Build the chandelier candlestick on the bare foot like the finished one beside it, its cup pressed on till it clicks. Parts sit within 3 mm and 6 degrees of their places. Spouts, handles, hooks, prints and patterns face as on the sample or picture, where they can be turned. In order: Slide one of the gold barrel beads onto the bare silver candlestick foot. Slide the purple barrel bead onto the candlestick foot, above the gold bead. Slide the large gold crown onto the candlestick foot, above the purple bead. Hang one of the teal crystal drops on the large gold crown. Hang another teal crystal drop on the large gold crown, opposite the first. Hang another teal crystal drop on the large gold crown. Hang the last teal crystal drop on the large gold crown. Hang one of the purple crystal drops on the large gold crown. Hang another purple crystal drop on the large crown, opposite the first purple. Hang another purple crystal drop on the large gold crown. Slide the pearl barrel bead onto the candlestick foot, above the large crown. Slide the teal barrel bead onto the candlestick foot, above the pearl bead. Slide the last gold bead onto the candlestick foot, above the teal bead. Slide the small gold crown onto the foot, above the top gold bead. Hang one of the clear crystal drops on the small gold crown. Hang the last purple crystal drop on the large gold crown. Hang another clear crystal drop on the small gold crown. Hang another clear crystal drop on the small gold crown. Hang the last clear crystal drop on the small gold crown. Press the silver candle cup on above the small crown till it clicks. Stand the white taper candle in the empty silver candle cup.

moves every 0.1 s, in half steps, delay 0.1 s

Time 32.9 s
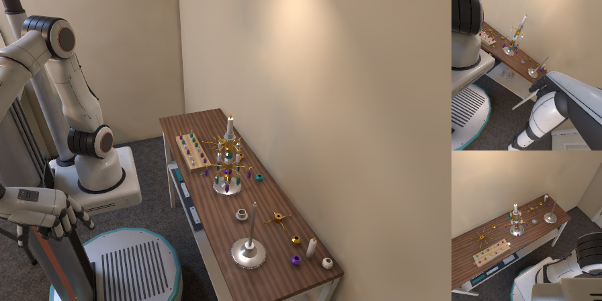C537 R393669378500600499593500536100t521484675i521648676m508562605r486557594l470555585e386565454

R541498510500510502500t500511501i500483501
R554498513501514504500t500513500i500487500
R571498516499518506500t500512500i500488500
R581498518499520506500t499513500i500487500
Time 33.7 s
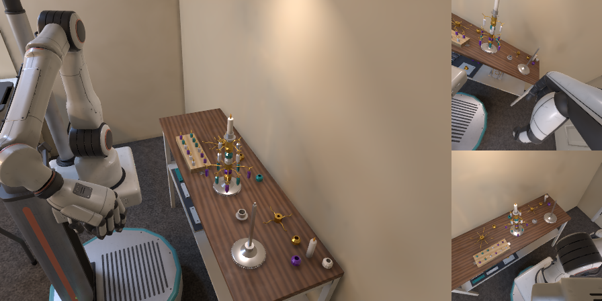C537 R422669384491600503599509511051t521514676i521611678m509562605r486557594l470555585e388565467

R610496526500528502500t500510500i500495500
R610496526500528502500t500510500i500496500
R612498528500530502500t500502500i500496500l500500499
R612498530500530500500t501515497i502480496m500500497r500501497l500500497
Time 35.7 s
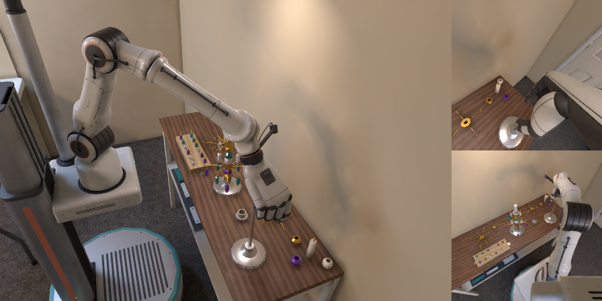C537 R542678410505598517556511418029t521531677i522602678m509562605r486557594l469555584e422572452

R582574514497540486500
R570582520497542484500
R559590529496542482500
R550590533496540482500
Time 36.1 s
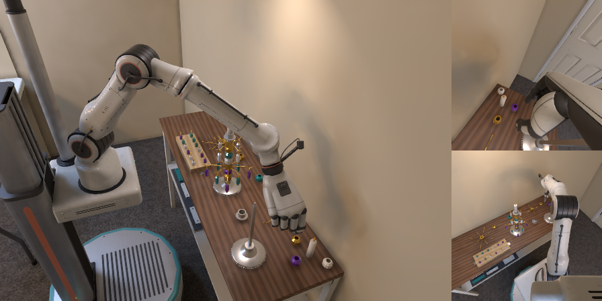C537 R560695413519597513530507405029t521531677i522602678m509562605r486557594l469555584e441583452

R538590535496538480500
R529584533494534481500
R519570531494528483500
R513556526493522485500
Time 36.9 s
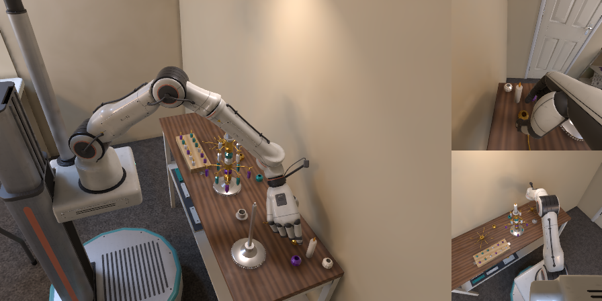C537 R571720423540592498494500400029t521531677i522602678m509562605r486557594l469555584e460601461

hold
hold
hold
R496496499
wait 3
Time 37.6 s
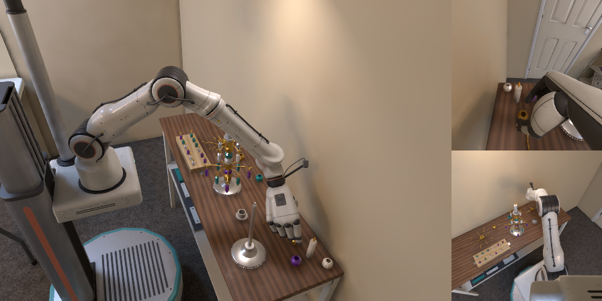C537 R571720423539592498494500400029t521531677i522602678m509562605r486557594l469555584e460601461

R498502500
R496506501
R496518501
R496528501
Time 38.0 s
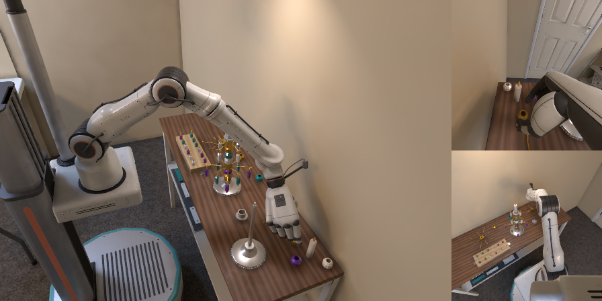C537 R571721423539592498494500400029t521531677i522602678m509562605r486557594l469555584e460601461

R496532501
R496528501
R496518501
R498508500
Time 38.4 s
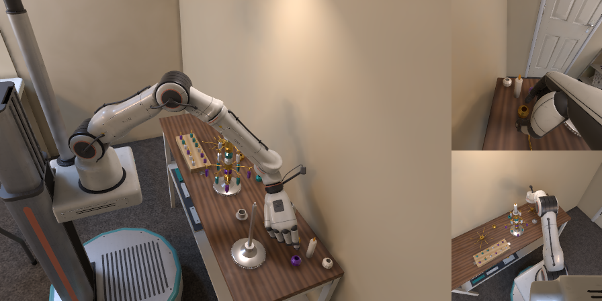C537 R570728423539592498494500400029t521531677i522602678m509562605r486557594l469555584e463605461

hold
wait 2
Rt500506500i500496500
hold
Rt500506500i500496500
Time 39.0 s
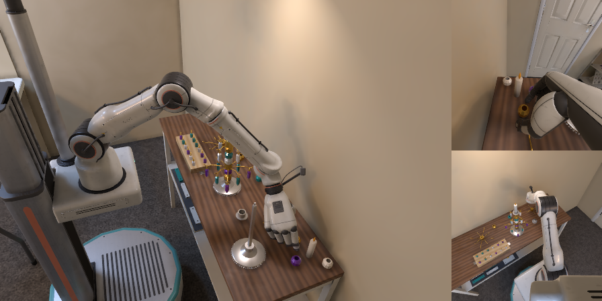C537 R570729423539592498494500400028t521532677i522601678m509562605r486557594l469555584e463606461

Rt500505500i500495500
Rt500504500
Rt500504500i500495500
Rt500505500i500495500
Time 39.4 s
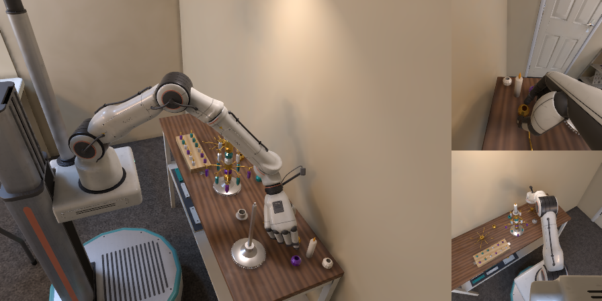C537 R570729423539592498494500400018t522540677i522596678m509562605r486557594l469555584e463606461

Ri500495500
Rt500501500i500499500
Rt500506498i500494498m500500498r500500499l501500499
Rt501511496i501489496m500499495r500500496l501501496
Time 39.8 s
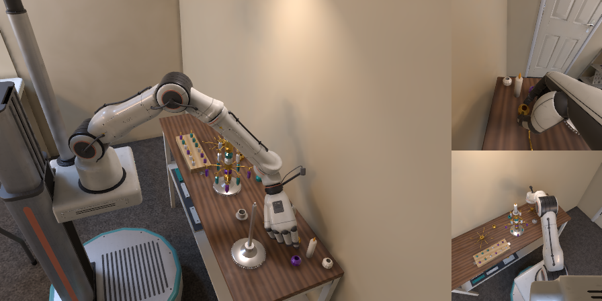C537 R570729423539592498494500400015t522542677i522593679m509562605r486557594l469555584e463605461

Rt501515496i502485496
R498496500t501514496i502487496m500500495r500500496l501501496
R498494500m500500495r500500496l501501497
R498488500r500500496l501501497
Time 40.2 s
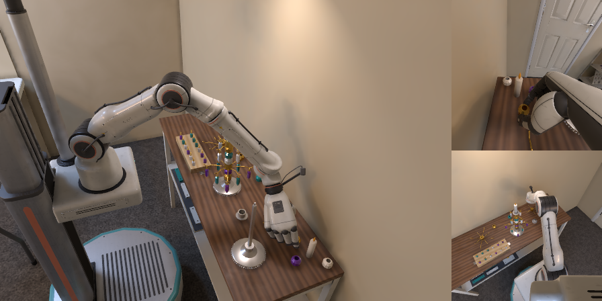C537 R570729423539592498494500400012t522543676i522592678m509561599r486557589l470557580e463605461

R498480500i501487497m500500496r500501496l500501497
R498472500m500500496r500501496l500501497
R498464500
R496456501500502500500m500500496r499501496l500501497
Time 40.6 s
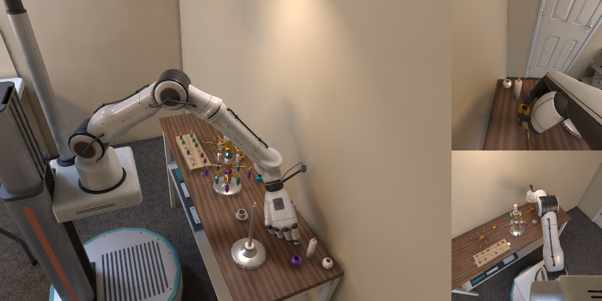C537 R570725423540592498494500400012t522543676i522592678m509561594r486558584l470558576e462603461

R491444504
R483432506498504500500i502486496m500501497r499501497l500501497
R473420508498506500500
R465412509498506500500m500502499r500502499
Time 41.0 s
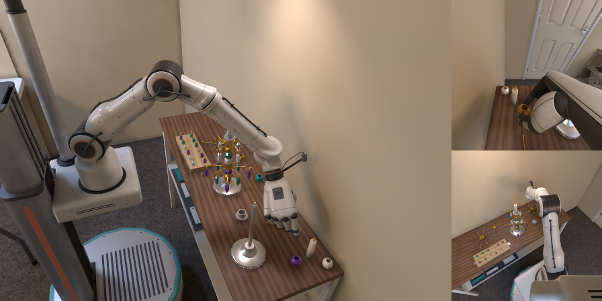C537 R568712424540592496492499400012t522543676i521592678m509562590r486559580l469559573e457597462

R457404509498506500500
R451400508498508502500
R444398503498508502500
R439400500498506502500
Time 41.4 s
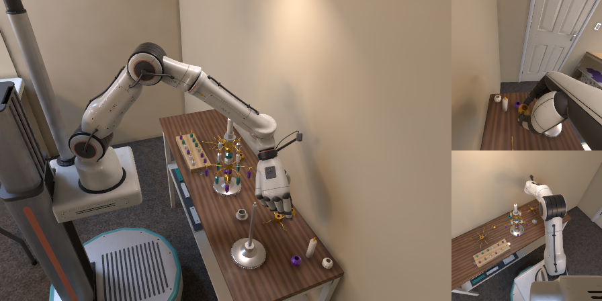C537 R558691426539592493487498401013t522543676i521592678m509563589r486560580l469559572e445585463

R434402495498506500500
R431408492500506500500
R428416486500506502500
R427428480500506502500
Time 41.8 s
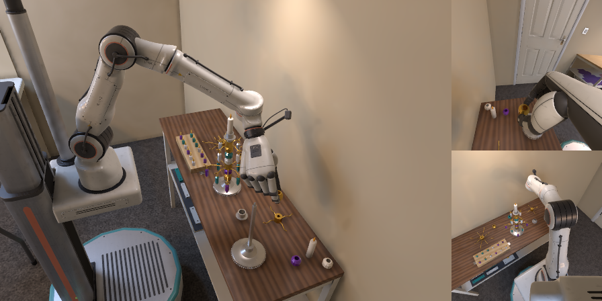C537 R544671424540591491483498402013t522543676i521592678m509563589r486560580l469559572e427574464

R426442477502506502500
R427458472
R430474469502504502500
R437488470502506502500
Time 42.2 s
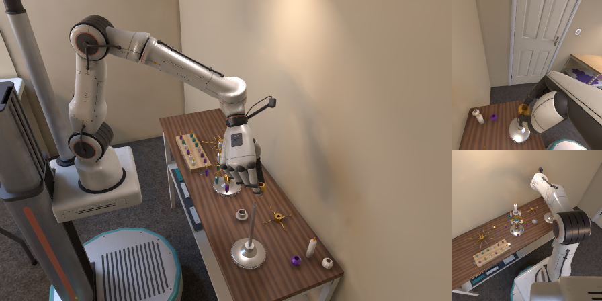C537 R528660419539592491480499402013t522543676i521592678m509563589r486560580l469559572e411568463

R450498474
R463504479
R479504488500502500500
R491502494
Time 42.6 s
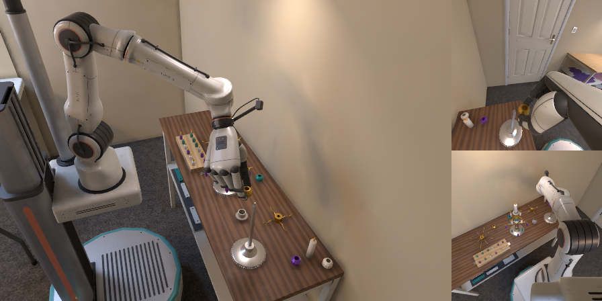C537 R518659414539592491478500403013t522543676i521592678m509563589r486560580l469559572e401566462

hold
hold
hold
hold
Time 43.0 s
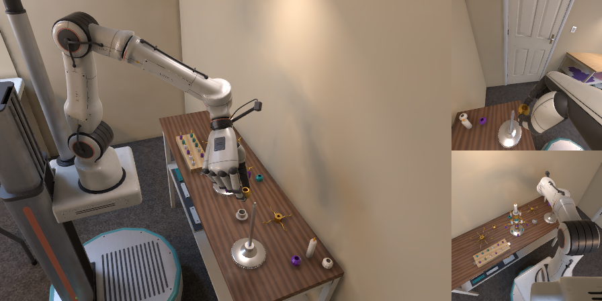C537 R518660413539592491477500403013t522543676i521592678m509563589r486560580l469559572e400566462

hold
Rt499513496m500501499r499501499
R500500502
hold
hold
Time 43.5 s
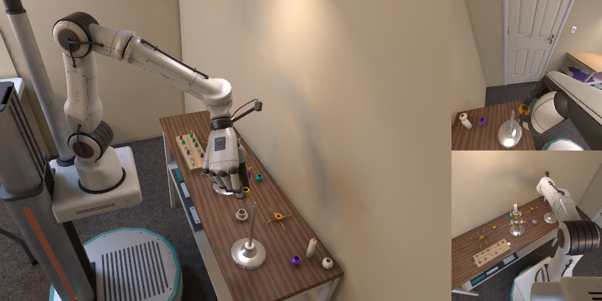C537 R518660414539592491477500403014t520543676i521592678m509564589r485561579l469559572e400566462

Rt502514497
hold
R502498498
R505498497
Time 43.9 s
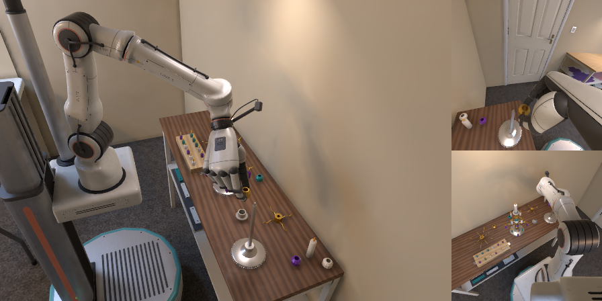C537 R518660414539592491477500403014t520543676i521592678m509564588r485561579l469559572e401566462

R513502495
R521504494
R527506490
R527510490
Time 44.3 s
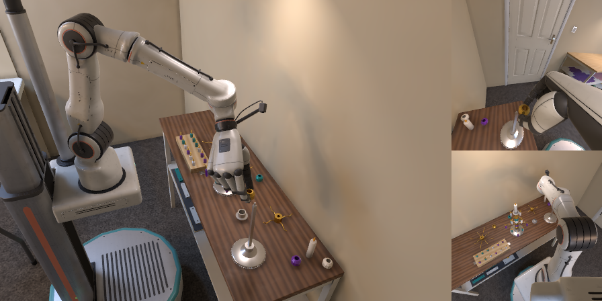C537 R522661412539592491477500403014t520543676i521592678m509564588r485561579l469559572e404566462

R519514494502500500500
R509520496
R504526497
R500534500
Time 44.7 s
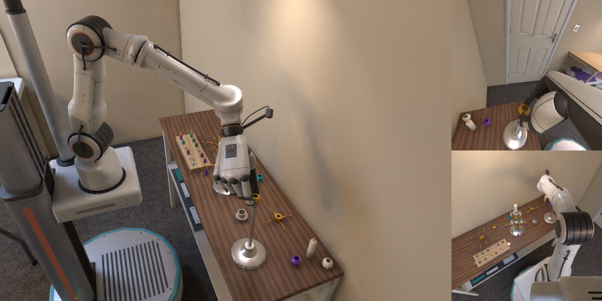C537 R526665411538592492477501403014t520543676i521592678m509564588r485561579l469559572e409567461

R498544500
R498554500
R498566500
R498572502
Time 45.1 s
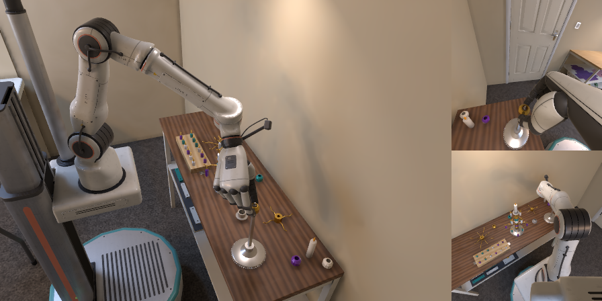C537 R526675411539592492477501403014t520543676i521592678m509564588r485561579l469559572e414569460

R496576501
R498576500
R496578501
R498576500
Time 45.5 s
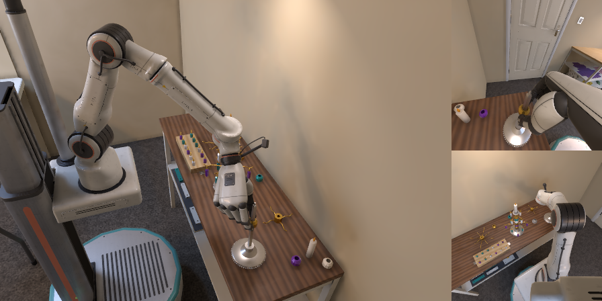C537 R526693411539592492477501403014t520543676i521592678m509564588r485561579l469559572e422572459

R498576500
R498572500
R496564501
R496552501
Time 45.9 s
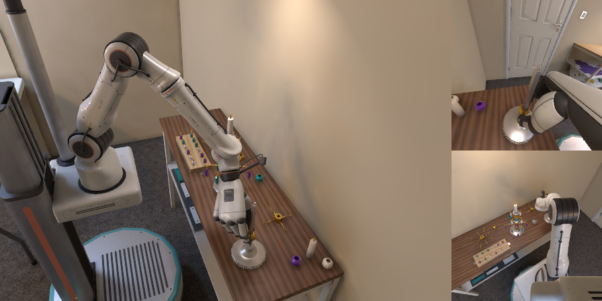C537 R526709411539592492477501403014t520543676i521592678m509564588r485561579l469559572e433577458

R498536500t503514496
R498524500
R498512500
hold
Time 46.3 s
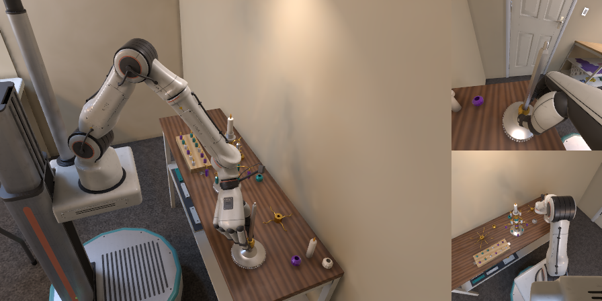C537 R526717411539592492477501403014t522543676i521592677m509564588r485561579l469559572e438580458

hold
R498502500t500507498i501493498
Rt499500500i500499500l500500501
Rt500499500i500501500l500500501
Rt500499500i500502500l501500500
Rt500498500i500502500l501500500
Rt500498500i500503500
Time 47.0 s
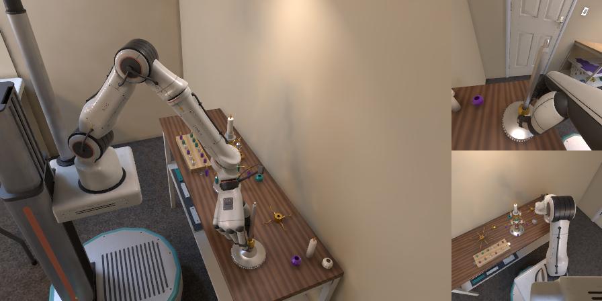C537 R526717411539592492477501403017t522541676i521593678m509564588r485561579l468559572e439581458

Rt500490500i500508500m500498506r501497504l501497503
Rm500497510r501496505l500498503
Rm500498512r500498509l501497508
Rm500500509r500499506l501499505
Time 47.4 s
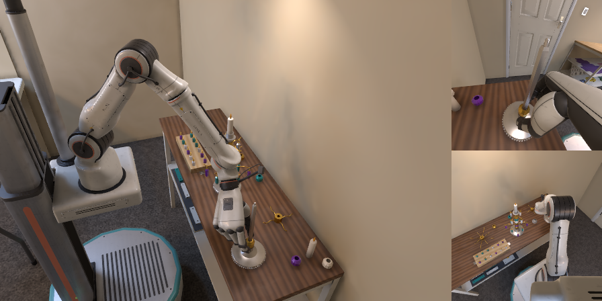C537 R526718411539592492477501403027t522533676i521601678m509562594r486558583l469557574e439581458

R498496498m500500507
R498492498m500500503r500500503l501500502
R496488501m499500502r500500503l500500502
R492482502m499500501r500500503l500500502
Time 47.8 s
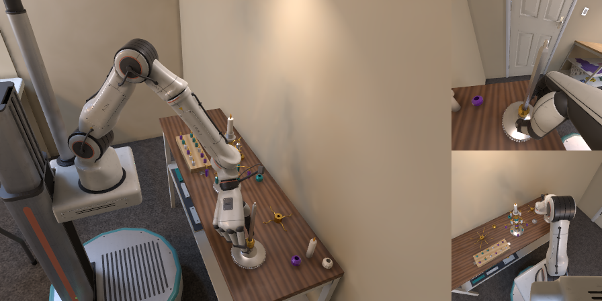C537 R526717411539592492477501403030t522531676i521602678m509561604r486557589l469556580e439581458

R488474502r500500503l500500503
R484466503
R482456504r500500502l501500502
R482446504500500502500l501500501
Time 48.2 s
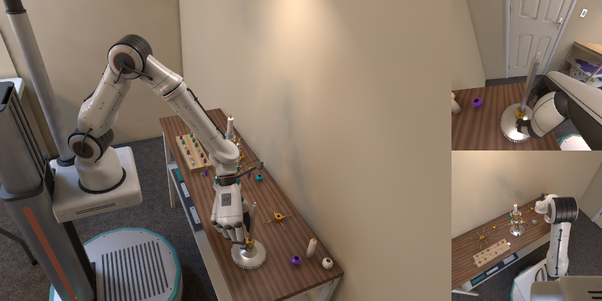C537 R524712411539592492477501403030t522531676i522602678m508561605r486557593l469556583e434578458

R485432505499500504500
R487422505499500506500
R493414504502500508500
R500410500502500510500
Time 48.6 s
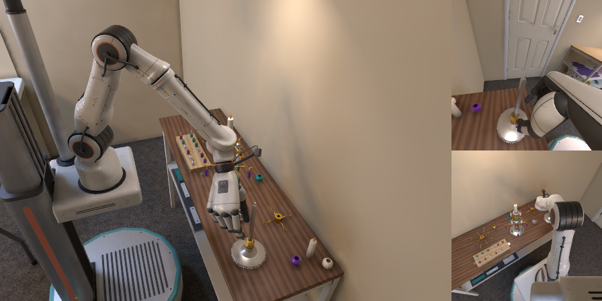C537 R520698412537593491477500403030t522531676i522602678m508561605r486557594l470556584e423572460

R512412498500498510500
R525420495500498510500
R541430492502500510500
R556444486502500510500
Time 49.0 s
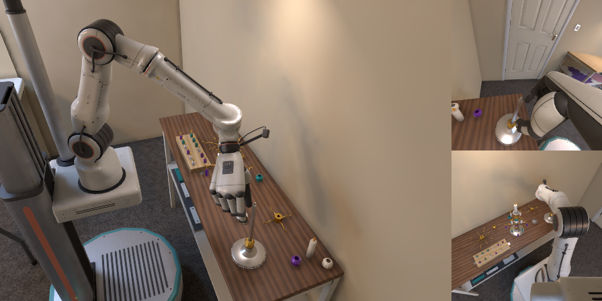C537 R522679412530595492478499403030t522531676i522602678m508561605r486557594l470556584e416569460

R566464482502498510500
R576484480502498508500
R579504480501498504500
R581522479
